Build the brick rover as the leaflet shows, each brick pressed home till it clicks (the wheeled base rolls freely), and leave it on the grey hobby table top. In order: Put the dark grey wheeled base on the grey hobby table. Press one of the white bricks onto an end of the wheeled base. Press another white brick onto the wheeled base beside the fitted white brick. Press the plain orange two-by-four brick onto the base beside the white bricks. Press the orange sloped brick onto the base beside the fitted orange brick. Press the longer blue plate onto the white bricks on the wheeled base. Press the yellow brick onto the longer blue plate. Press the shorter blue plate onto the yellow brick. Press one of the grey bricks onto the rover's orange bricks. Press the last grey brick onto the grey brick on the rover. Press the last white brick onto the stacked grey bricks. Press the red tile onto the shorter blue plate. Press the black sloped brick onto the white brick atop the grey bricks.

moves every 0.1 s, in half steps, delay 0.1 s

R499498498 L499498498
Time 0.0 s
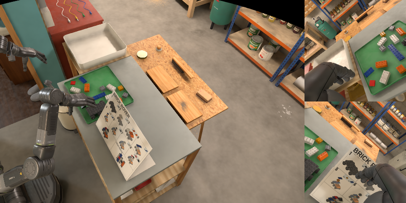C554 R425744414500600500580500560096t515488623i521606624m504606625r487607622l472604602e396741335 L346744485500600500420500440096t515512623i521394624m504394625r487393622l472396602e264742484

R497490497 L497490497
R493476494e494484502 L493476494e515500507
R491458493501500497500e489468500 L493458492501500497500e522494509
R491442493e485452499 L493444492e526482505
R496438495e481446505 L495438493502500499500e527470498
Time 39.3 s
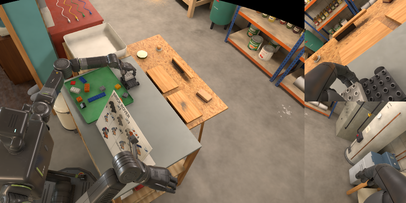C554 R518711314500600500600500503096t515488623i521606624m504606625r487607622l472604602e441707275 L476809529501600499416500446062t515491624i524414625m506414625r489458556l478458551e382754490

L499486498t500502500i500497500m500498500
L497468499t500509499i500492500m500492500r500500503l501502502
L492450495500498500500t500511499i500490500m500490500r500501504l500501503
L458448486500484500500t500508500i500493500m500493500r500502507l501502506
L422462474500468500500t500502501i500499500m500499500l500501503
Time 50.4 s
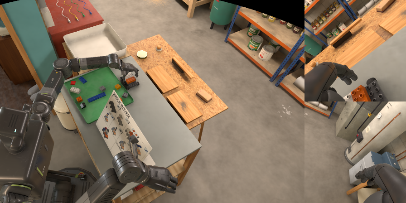C554 R518711314500600500600500503096t515488623i521606624m504606625r487607622l472604602e441707275 L478801516502600500411502454082t515501624i523405625m506405625r490459562l478460556e378753490

L464506370503550486500l500500502
L464518370503550486500r500500502
L468520373503548486500r500500502e446490499
L473516393504540488500l500500501e460494496
L480510418503530490500r500501501
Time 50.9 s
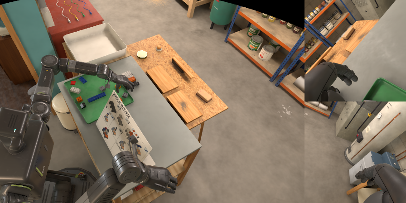C554 R518711314500600500600500503096t515488623i521606624m504606625r487607622l472604602e441707275 L471804487514599501401514491078t515500624i523407625m506407625r490459565l478460558e364749490

L487510454502518495500r500501501
L494508479l501501501
hold
hold
hold
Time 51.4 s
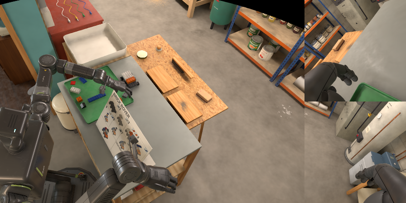C554 R518711314500600500600500503096t515488623i521606624m504606625r487607622l472604602e441707275 L470806482516599500401516499078t515500624i523407625m506407625r490460566l479461559e362748490

hold
hold
hold
L499496496
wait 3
L497512499
L497524497
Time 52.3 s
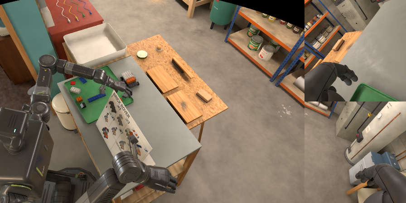C554 R518711314500600500600500503096t515488623i521606624m504606625r487607622l472604602e441707275 L470806482516599500401516499078t515500624i523407625m506407625r490460566l479461559e362748490

L497528497
L497518499
L484510504
L471506509
L463504514
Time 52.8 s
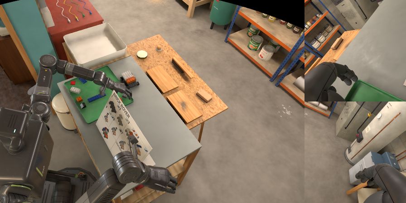C554 R518711314500600500600500503096t515488623i521606624m504606625r487607622l472604602e441707275 L468810482516599500401516499075t516497624i523407625m506407625r490460566l479461559e361747489

L461504517t499503500
L463498516
L466496513
L477496507
hold
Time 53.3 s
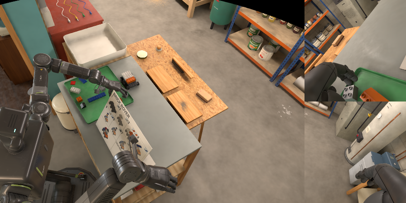C554 R518711314500600500600500503096t515488623i521606624m504606625r487607622l472604602e441707275 L460811486516599500401516499078t515500624i523407625m506407625r490460566l479461559e354744488

L497492499
L499486498
L499472498
L499464498
L497470499
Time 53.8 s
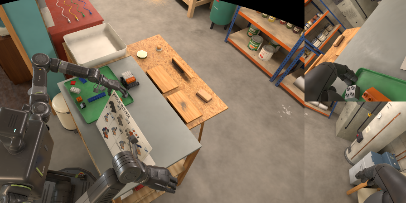C554 R518711314500600500600500503096t515488623i521606624m504606625r487607622l472604602e441707275 L460808486516599500401516499078t515500624i523407625m506407625r490460566l479461559e353744488

hold
hold
hold
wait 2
L519496489
L540496481
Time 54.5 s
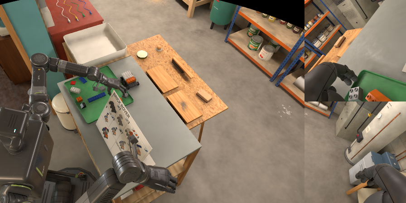C554 R518711314500600500600500503096t515488623i521606624m504606625r487607622l472604602e441707275 L460806486516599500401516499078t515500624i523407625m506407625r490460566l479461559e352744487

L552496474
L549498477
L532500484
L514502493
hold
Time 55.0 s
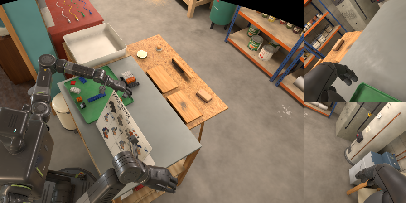C554 R518711314500600500600500503096t515488623i521606624m504606625r487607622l472604602e441707275 L470806482516599500401516499078t515500624i523407625m506407625r490460566l479461559e362747490

hold
hold
hold
L497512497
L497526497
L497530497
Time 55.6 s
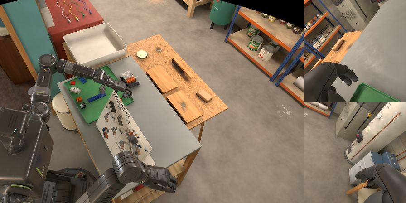C554 R518711314500600500600500503096t515488623i521606624m504606625r487607622l472604602e441707275 L470807482516599501401516499078t515500624i523407625m506407625r490460566l479461559e362747490

L497520499
L486508503
L474508510t500499500
L463508514
L459508517
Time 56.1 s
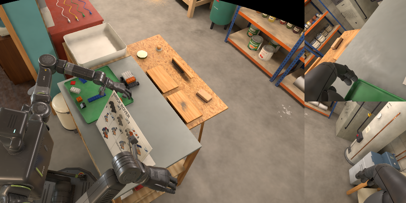C554 R518711314500600500600500503096t515488623i521606624m504606625r487607622l472604602e441707275 L467810482516599500401516499073t517495624i523407625m506407625r490460566l479461559e360746489

L459504517t499504500e467492493
L464496513
L477494507
L489496500
L497492499
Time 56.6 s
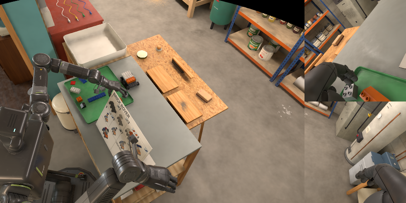C554 R518711314500600500600500503096t515488623i521606624m504606625r487607622l472604602e441707275 L460811486516599500401516499078t515500624i523407625m506407625r490460566l479461559e354744488

L499484498t500499500
L499472498
L499464498
L499472498
hold
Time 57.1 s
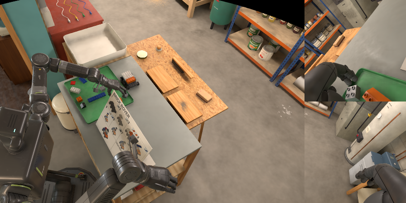C554 R518711314500600500600500503096t515488623i521606624m504606625r487607622l472604602e441707275 L460807486516599500401516499077t515499624i523407625m506407625r490460566l479461559e353744488

hold
hold
hold
L518496491
L538494482
L552494474
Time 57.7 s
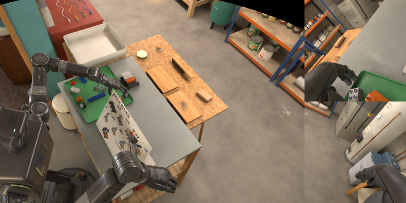C554 R518711314500600500600500503096t515488623i521606624m504606625r487607622l472604602e441707275 L463806485516599500401516499077t515499624i523407625m506407625r490460566l479461559e356745488

L549496477
L532498484
L512500493
L499500498
L497500499
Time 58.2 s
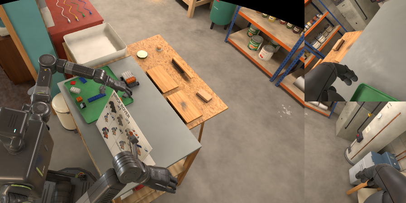C554 R518711314500600500600500503096t515488623i521606624m504606625r487607622l472604602e441707275 L470806482516599500401516499077t515499624i523407625m506407625r490460566l479461559e362747489

hold
hold
hold
L499514496
L499528496
L497530497
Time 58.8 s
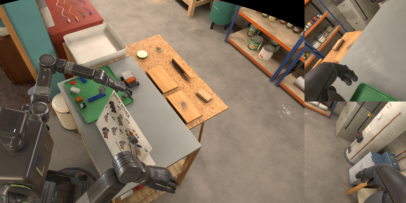C554 R518711314500600500600500503096t515488623i521606624m504606625r487607622l472604602e441707275 L470808482516599501401516499077t515499624i523407625m506407625r490460566l479461559e363747490

L497520499
L485510506
L472510510
L463510516
L459510517t498505500
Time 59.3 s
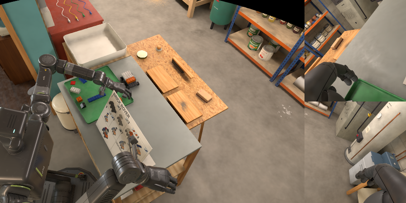C554 R518711314500600500600500503096t515488623i521606624m504606625r487607622l472604602e441707275 L467810482516599500401516499072t517494625i523407625m506407625r490460566l479461559e360746489

L459510517t497508500
L464498513t499502500
L475494507
L487494500
L497490499
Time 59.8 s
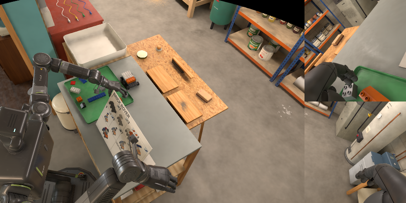C554 R518711314500600500600500503096t515488623i521606624m504606625r487607622l472604602e441707275 L459812486516599500401516499078t515500625i523407625m506407625r490460566l479461559e354743488

L499486498
L499474498e493508498
L499464498e490502497
L499470498e493502498
hold
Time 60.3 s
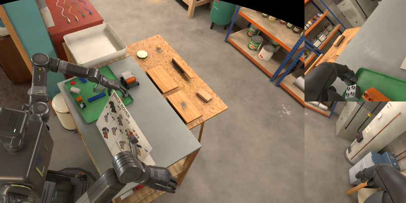C554 R518711314500600500600500503096t515488623i521606624m504606625r487607622l472604602e441707275 L459807486516599500401516499078t515499625i523407625m506407625r490460566l479461559e353743487

hold
hold
hold
hold
L489506481500502504500
L478516463500506511500
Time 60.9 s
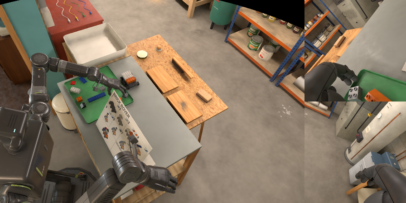C554 R518711314500600500600500503096t515488623i521606624m504606625r487607622l472604602e441707275 L459806486516599500401516499078t515499625i523407625m506407625r490460566l479461559e353743487

L462530444502510516500
L456536433501514519500
L457536435501514519500
L466528449499510515500
L480520469
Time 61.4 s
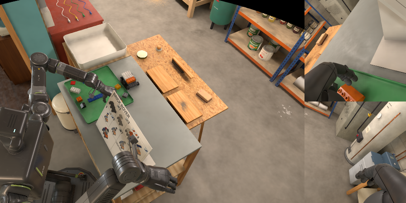C554 R518711314500600500600500503096t515488623i521606624m504606625r487607622l472604602e441707275 L450815472502600500400502508078t515499625i523407625m506407625r490460566l479461559e352742487

L489516487500502504500
L490508502
L483502511
L475498514
L473498514
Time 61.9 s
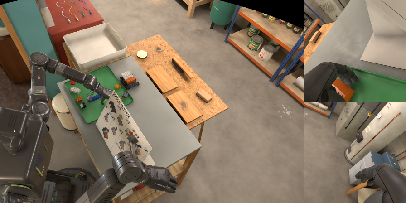C554 R518711314500600500600500503096t515488623i521606624m504606625r487607622l472604602e441707275 L447817472500600500400500509078t515499625i523407625m506407625r490460566l479461559e351741487

L475498514
L479498512
L486498507
L494496502
L501490497
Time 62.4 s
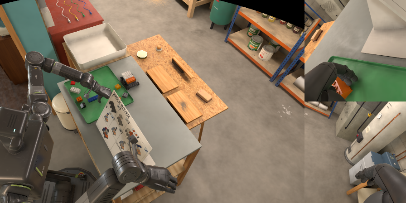C554 R518711314500600500600500503096t515488623i521606624m504606625r487607622l472604602e441707275 L442817475500600500400500509078t515499625i523407625m506407625r490460566l479461559e347739485

L507482495
L509466497e496506500
L515454501e498508501
L539456518500502500500e521518509
L563470532
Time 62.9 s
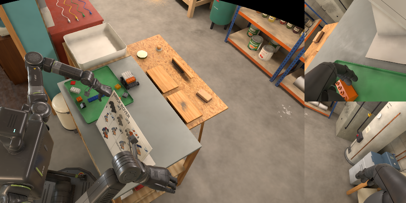C554 R518711314500600500600500503096t515488623i521606624m504606625r487607622l472604602e441707275 L444811475500600500400500509078t515499625i523407625m506407625r490460566l479461559e346739485

L573486537500504500500
L562494530
L537498518
L513500506
hold
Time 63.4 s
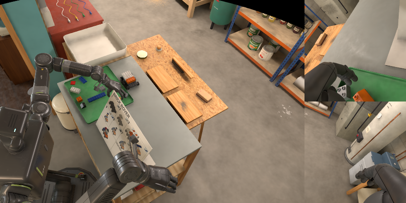C554 R518711314500600500600500503096t515488623i521606624m504606625r487607622l472604602e441707275 L458809482499600500401499511078t515499625i523407625m506407625r490460566l479461559e358745489

L497500497
hold
hold
hold
L491496499500470500500
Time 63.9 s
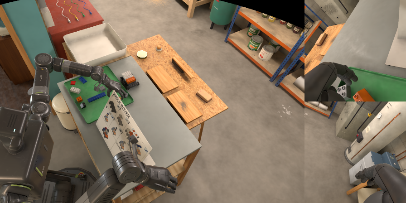C554 R518711314500600500600500503096t515488623i521606624m504606625r487607622l472604602e441707275 L457809482500600500401500511078t515499625i523407625m506407625r490460566l479461559e358745489

L487492499500446500500
L487494499502450499500
hold
L497502499
hold
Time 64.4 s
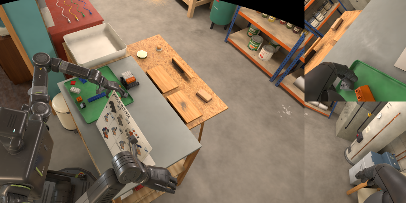C554 R518711314500600500600500503096t515488623i521606624m504606625r487607622l472604602e441707275 L455808482500600500401500484078t515499625i523407625m506407625r490460566l479461559e356743488

hold
hold
hold
L499518498
L499540498
L499546498
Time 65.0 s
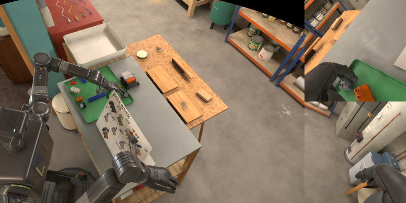C554 R518711314500600500600500503096t515488623i521606624m504606625r487607622l472604602e441707275 L456812483500600500401500485078t515499625i523407625m506407625r490460566l479461559e357743488

L499532498
L499514498
hold
hold
hold
Lt500496500i500505500m500505500
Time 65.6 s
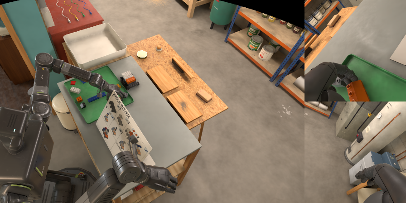C554 R518711314500600500600500503096t515488623i521606624m504606625r487607622l472604602e441707275 L456817483500600500401500485078t515499625i523407625m506407625r490460566l479461559e358744489

hold
Lt500496500m500505500
Lt500496500i500505500m500505500
Lt500496500m500505500
Lt500496500i500505500m500505500
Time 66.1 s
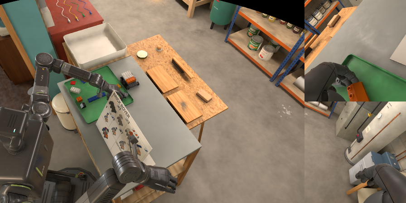C554 R518711314500600500600500503096t515488623i521606624m504606625r487607622l472604602e441707275 L456817483500600500401500485064t515494625i523415625m506414625r490460566l479461559e358744489

Lt500496500i500505500m500505500
Lt500501500m500501500
Lt500492500m500503500
Lt501473497i499511499m500511498r500500497l500500498
Lt503455490i499519497m500519495
Lt504453487i498523496m499522494l501500497
L499488498t504452486i498526495m499525493r500500497l501499497
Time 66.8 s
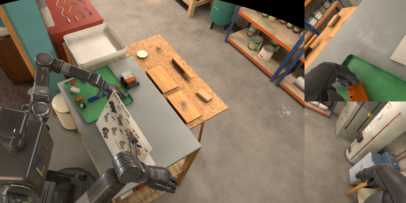C554 R518711314500600500600500503096t515488623i521606624m504606625r487607622l472604602e441707275 L456817483500600500401500485058t515490625i524418625m506417625r490460564l479461558e358744489

L499470498
L508450510499496498500r500500497l500500498
L524438530500488500500r500500497l500500498
L546442555500480500500
L565456576500472500500t504453485r499499497l500499498
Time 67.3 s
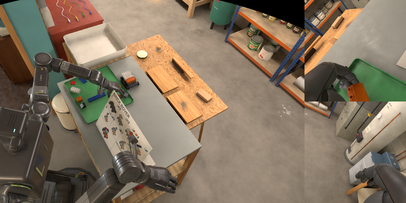C554 R518711314500600500600500503096t515488623i521606624m504606625r487607622l472604602e441707275 L458808486500600500402500480057t515490625i523418625m506418625r491460560l479460554e359744489

L576470589500468500500
L580476594500466500500
L577476593502468499500r500499499l500499499
L570478585502470499500
L558484570502474499500
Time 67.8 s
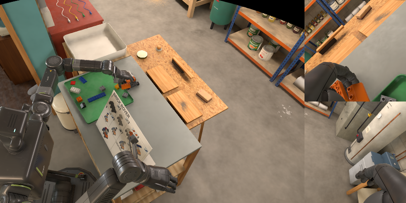C554 R518711314500600500600500503096t515488623i521606624m504606625r487607622l472604602e441707275 L476802507500600499410499456057t515490625i523418625m506418625r490459557l478459552e378752490

L543492552502480499500r500499499l500499499
L525498531502488499500
L510498515
hold
hold
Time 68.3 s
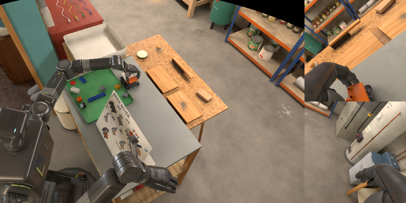C554 R518711314500600500600500503096t515488623i521606624m504606625r487607622l472604602e441707274 L484801517500600499416499446057t515490625i523418625m506418625r490458556l478458551e386755489

L499498496502500499500
hold
L499498498
L499500498
L500506496
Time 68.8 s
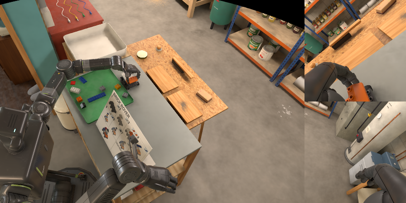C554 R518711314500600500600500503096t515488623i521606624m504606625r487607622l472604602e441707274 L484801517500600500416500446057t515490625i523418625m506418625r490458556l478458551e386756489

L502516493
L500524494
L499530496
L496526501
L495518504
